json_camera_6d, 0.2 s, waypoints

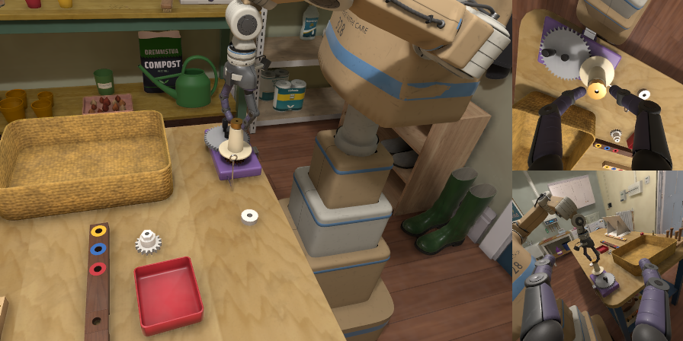R -56 -498 1058, -15 67 -73, -95 9 29, 126, tips 0 -74 146, 0 74 147. L -45 -121 908, -9 77 63, 71 49 -51, 35, tips 0 26 146, 0 -26 147. Base. Camera 637, 8 -77 -63
{"right": {"position": [-0.056, -0.498, 1.058], "rotation": [-0.261, -0.735, -0.625, -0.953, 0.094, 0.288], "gripper": 0.126, "thumb": [0.000, -0.074, 0.146], "index": [0.000, 0.074, 0.147]}, "left": {"position": [-0.045, -0.121, 0.908], "rotation": [0.701, -0.402, 0.590, 0.708, 0.491, -0.507], "gripper": 0.035, "thumb": [0.000, 0.026, 0.146], "index": [0.000, -0.026, 0.147]}, "base": [0.000, 0.000, 0.000]}

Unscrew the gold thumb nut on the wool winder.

{"right": {"position": [-0.056, -0.498, 1.058], "rotation": [-0.260, -0.735, -0.626, -0.953, 0.093, 0.287], "gripper": 0.126, "thumb": [0.000, -0.074, 0.146], "index": [0.000, 0.074, 0.147]}, "left": {"position": [-0.045, -0.121, 0.908], "rotation": [0.944, -0.144, 0.298, 0.322, 0.616, -0.719], "gripper": 0.036, "thumb": [0.000, 0.026, 0.147], "index": [0.000, -0.026, 0.147]}, "base": [0.000, 0.000, -0.001]}
